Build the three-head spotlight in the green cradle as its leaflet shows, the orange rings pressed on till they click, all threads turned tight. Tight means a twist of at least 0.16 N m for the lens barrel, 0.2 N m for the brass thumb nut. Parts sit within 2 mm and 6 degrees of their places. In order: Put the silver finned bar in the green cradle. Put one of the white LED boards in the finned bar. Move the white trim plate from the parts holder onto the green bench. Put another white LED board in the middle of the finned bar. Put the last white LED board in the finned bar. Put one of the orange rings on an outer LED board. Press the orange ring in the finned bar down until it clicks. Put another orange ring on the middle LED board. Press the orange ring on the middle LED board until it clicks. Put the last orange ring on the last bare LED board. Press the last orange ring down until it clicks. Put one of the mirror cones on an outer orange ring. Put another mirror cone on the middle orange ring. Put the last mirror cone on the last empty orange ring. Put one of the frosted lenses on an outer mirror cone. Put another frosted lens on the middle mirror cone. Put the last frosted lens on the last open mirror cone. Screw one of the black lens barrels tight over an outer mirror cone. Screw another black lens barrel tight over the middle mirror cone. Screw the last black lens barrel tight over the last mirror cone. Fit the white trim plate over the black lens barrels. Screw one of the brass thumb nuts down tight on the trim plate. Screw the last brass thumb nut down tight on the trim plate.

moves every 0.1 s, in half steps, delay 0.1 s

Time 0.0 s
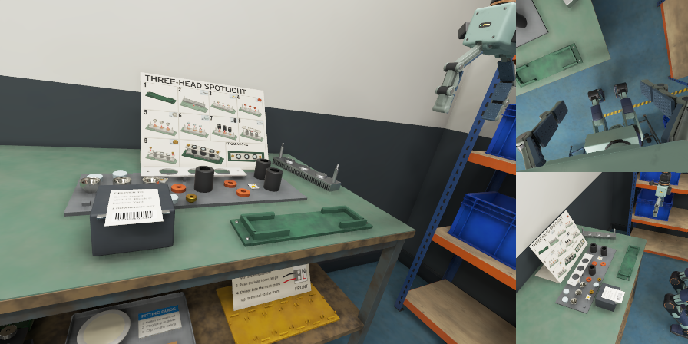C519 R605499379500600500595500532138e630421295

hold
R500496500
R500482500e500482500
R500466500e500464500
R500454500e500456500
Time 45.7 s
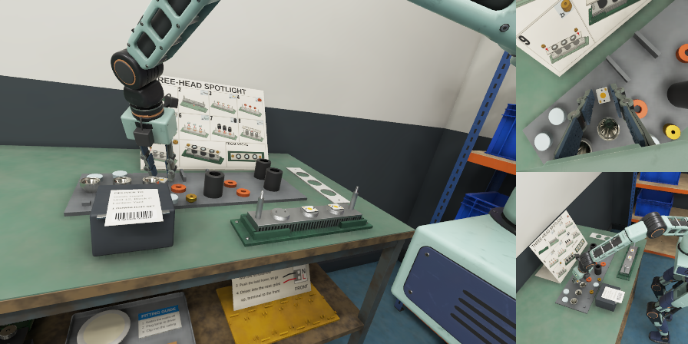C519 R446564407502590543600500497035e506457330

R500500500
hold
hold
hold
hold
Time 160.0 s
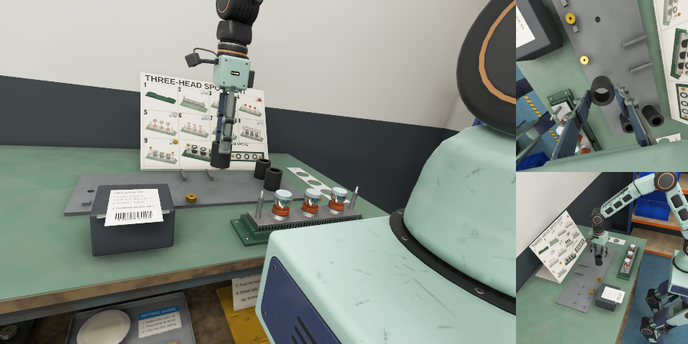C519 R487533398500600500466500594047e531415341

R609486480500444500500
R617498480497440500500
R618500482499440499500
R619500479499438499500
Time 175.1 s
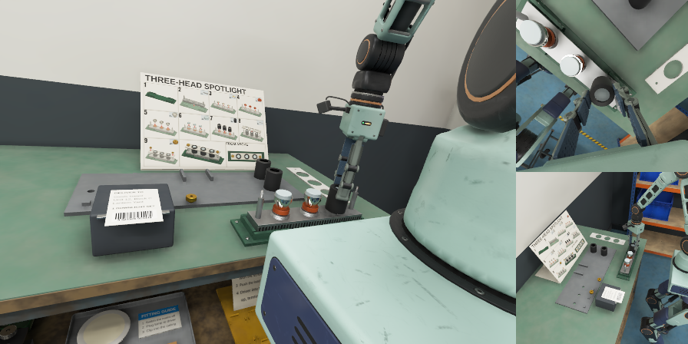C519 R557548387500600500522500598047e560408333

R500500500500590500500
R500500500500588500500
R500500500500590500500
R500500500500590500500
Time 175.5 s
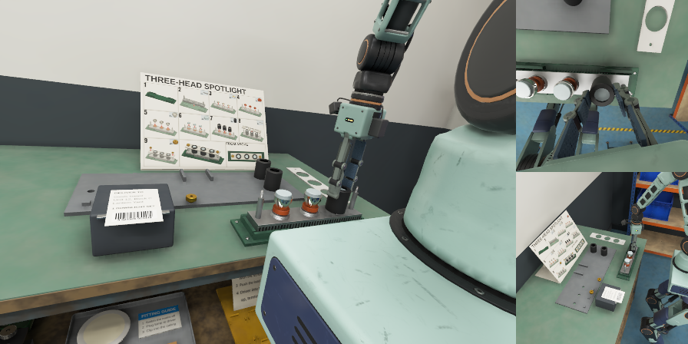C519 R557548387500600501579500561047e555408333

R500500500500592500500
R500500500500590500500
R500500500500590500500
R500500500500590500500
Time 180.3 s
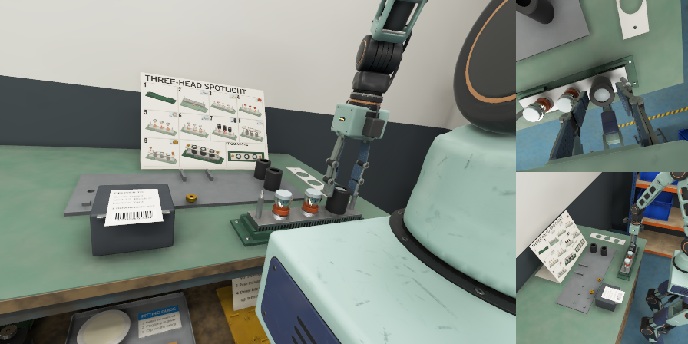C519 R557548387501600500589499546058e553408334

R500500500499396501500
R499500499500396500500
R500500500500396500500
R500500500499396501500
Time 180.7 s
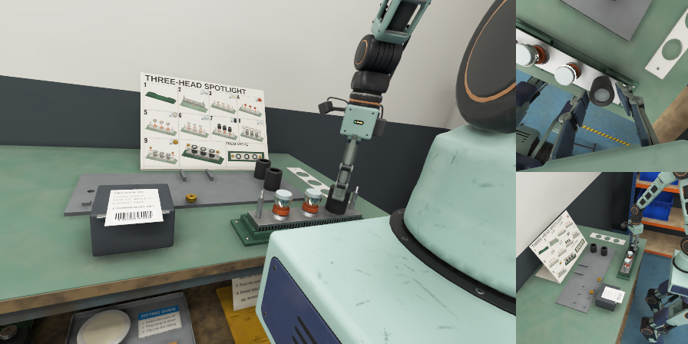C519 R557548387501600500529500596058e559408334

R500500500499398501500
R500500500500398500500
R499500499500396500500
R500500500499396501500
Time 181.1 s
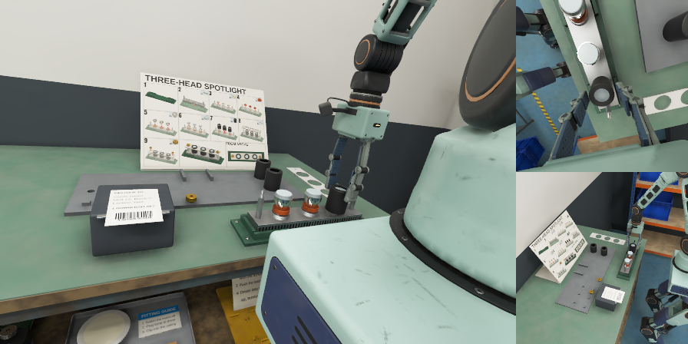C519 R557548387501600500453500588058e564409333

R500500500499396501500
R500502500500398500500
R500502500500414500500
R500500500500434500482
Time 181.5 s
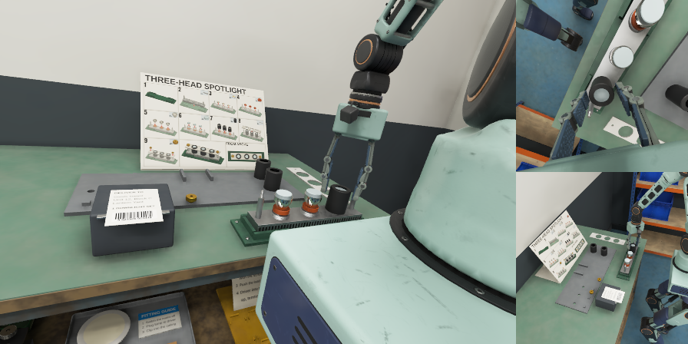C519 R557548387501600500407501538058e571410333

R500500500500462500500
R500500500499486501500
hold
R499500501501500501500
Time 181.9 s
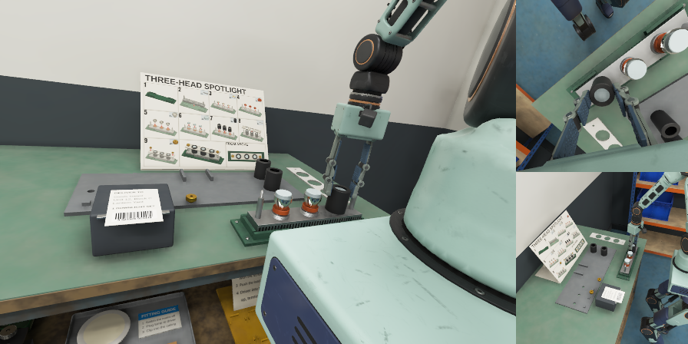C519 R557548386501600500400501496047e574411333

hold
R499500501500500500492
hold
hold
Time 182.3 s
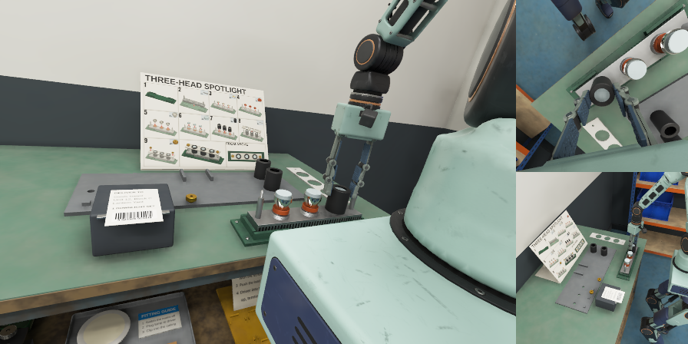C519 R557548386501600500400501496047e574411333

R499500501500504500500
R499500501500526500500
R500500500500552500500
R500500500500574500500
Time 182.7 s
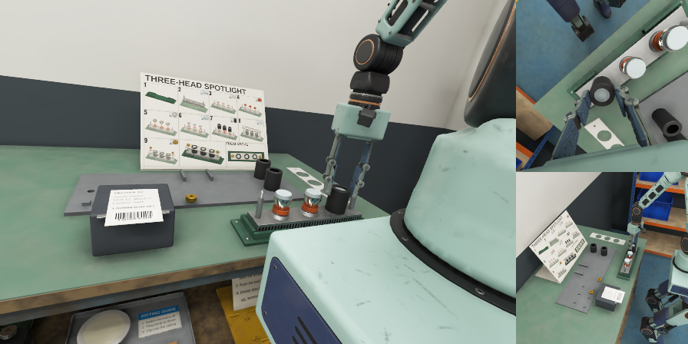C519 R557548386501600500400501504047e573410333

R500500500501586499500
R500500500501590499500
R500500500501590499500
R500500500500590500500
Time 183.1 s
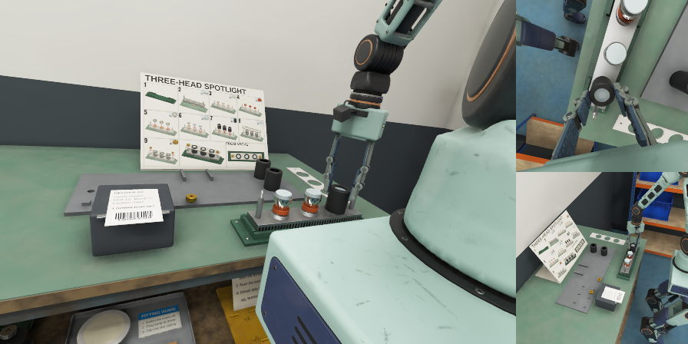C519 R557548386500600500421500561047e568409333

R500500500500590500500
R500500500501590499500
R500500500501592499500
R500500500500590500500
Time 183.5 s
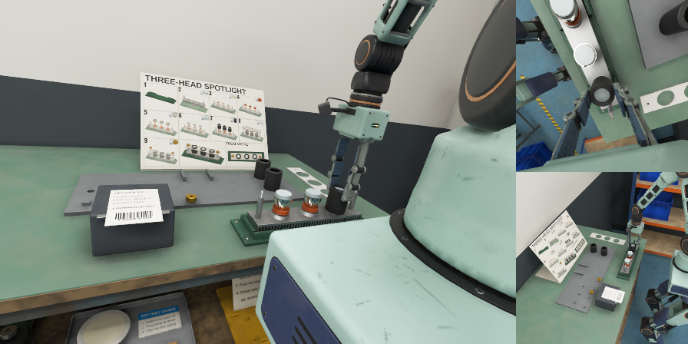C519 R557548386500600500479500598047e563408334

R500500500500590500500
R500500500501590499500
R500500500501592499500
R500500500501590499500
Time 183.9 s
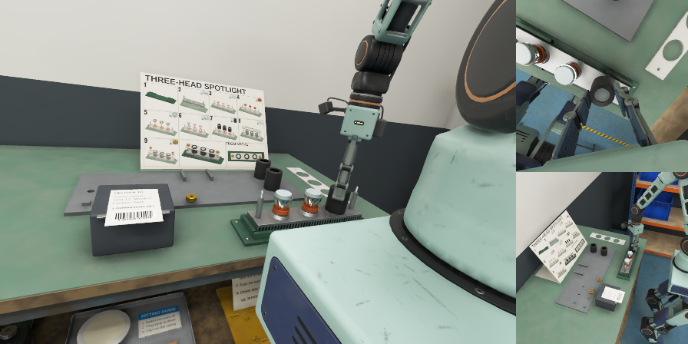C519 R557548387500600500546500589047e558408334

R500500500501590499500
R500500500501590499500
R500500500501590499500
R500500500500590500500
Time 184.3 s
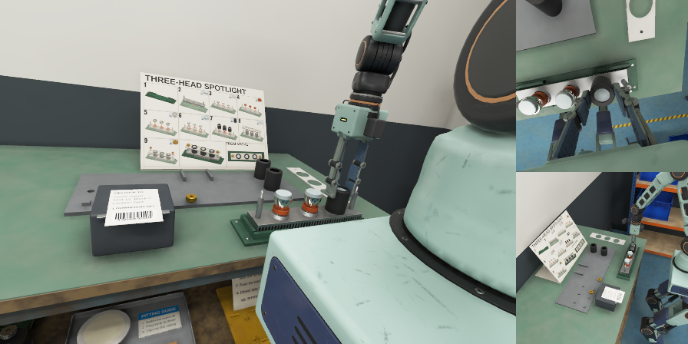C519 R557548387500600500592500539047e553408334

R500500500500590500500
R500500500500590500500
R500500500500592500500
R500500500501590499500
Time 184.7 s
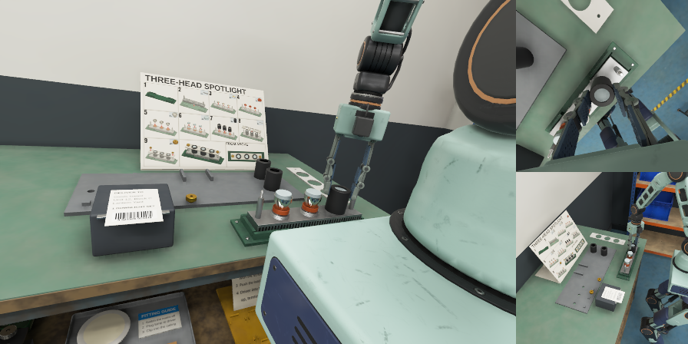C519 R557548387500600500598500480047e548408335

R500500500501590499500
R500500500500590500500
R500500500500590500500
R500500500500592500500
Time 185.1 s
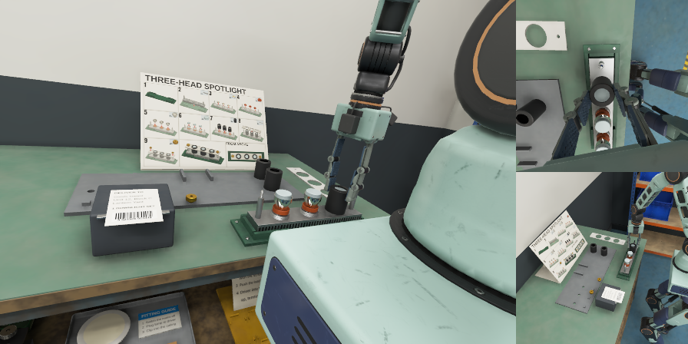C519 R557548387499600500555500417047e543409335

R500500500501590499500
R500500500501590499500
R501500501501592499500
R501500501501592499500
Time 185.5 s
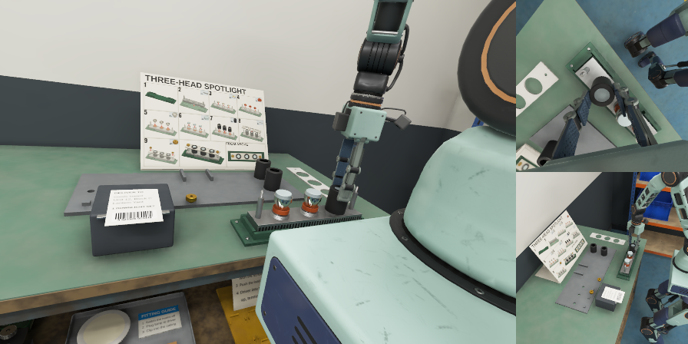C519 R557549386500600501498501400047e538410335

R501500501501590499500
R501500501501590499500
R501500501501590499500
R503500500501590499500
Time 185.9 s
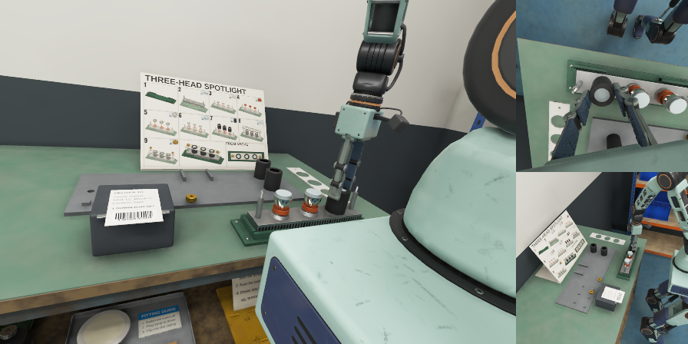C519 R557549386500600500434500425047e531412336

R501500501501590499500
R500500500500488500500
hold
hold
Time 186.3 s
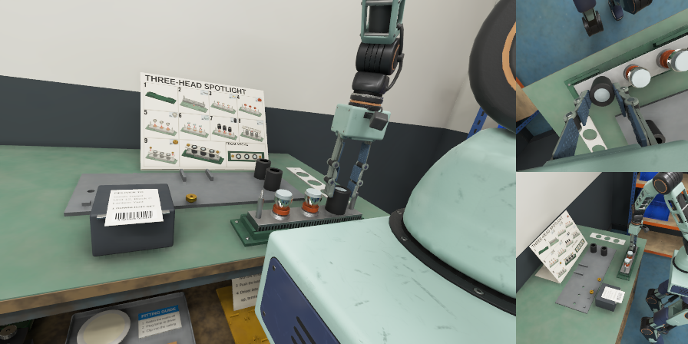C519 R557549387500600500407500463047e527413336

hold
hold
R500500500500510500500
R500500500500522500500
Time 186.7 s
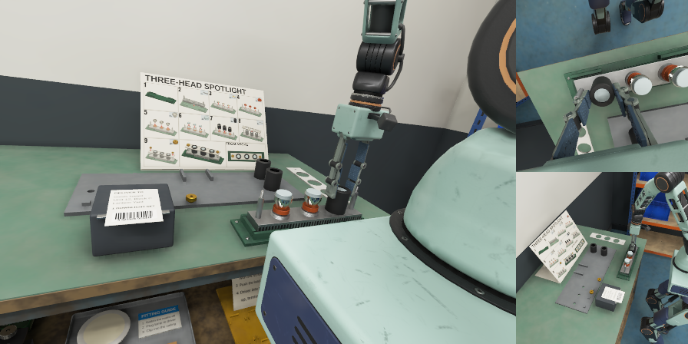C519 R557549387500600501411500455046e528413336

R500500500500528500500
R500500500500528500500
R500500500500518500500
hold
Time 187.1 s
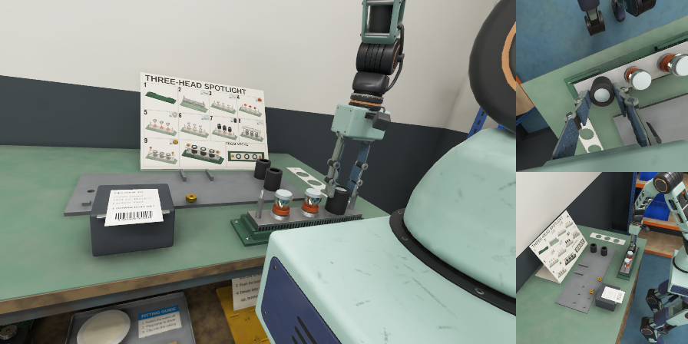C519 R557549387500600500405500468046e526413336

hold
R500500500500502500510
hold
hold
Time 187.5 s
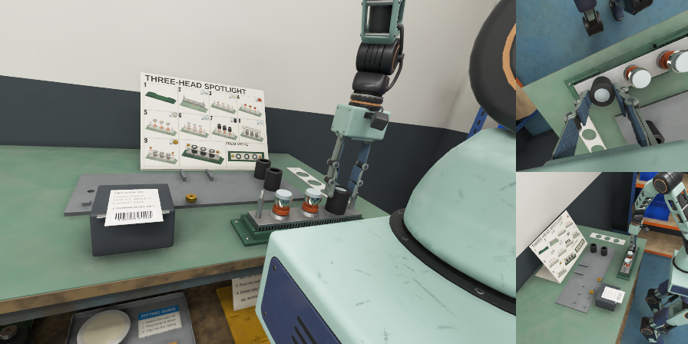C519 R557549387500600500404500472047e526414336

R500500500500502500500
hold
hold
R500478500
R497456503500496500500
